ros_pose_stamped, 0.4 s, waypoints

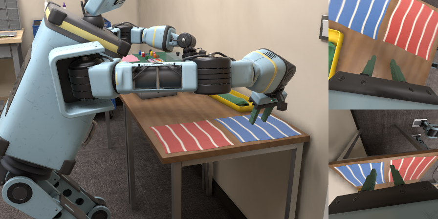R 632 -214 907, -5 40 -92, -99 -12 1, 40. L 576 213 907, 6 -41 -91, -99 -13 -1, 40. Base. Camera -39 -1276 1381, 28 90 -34, 95 -30 -1
right_pose: {position: {x: 0.6316, y: -0.2143, z: 0.9072}, orientation: {x: -0.733, y: 0.648, z: 0.156, w: 0.134}}
right_gripper: {position: 0.0397}
left_pose: {position: {x: 0.5761, y: 0.2128, z: 0.9074}, orientation: {x: 0.735, y: -0.645, z: 0.159, w: 0.136}}
left_gripper: {position: 0.0403}
base: {forward: 0.0000, left: 0.0000, turn_left: 0.000}

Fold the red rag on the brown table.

right_pose: {position: {x: 0.6201, y: -0.2087, z: 0.9050}, orientation: {x: -0.731, y: 0.654, z: 0.148, w: 0.127}}
left_pose: {position: {x: 0.5691, y: 0.2056, z: 0.9053}, orientation: {x: 0.732, y: -0.652, z: 0.152, w: 0.129}}
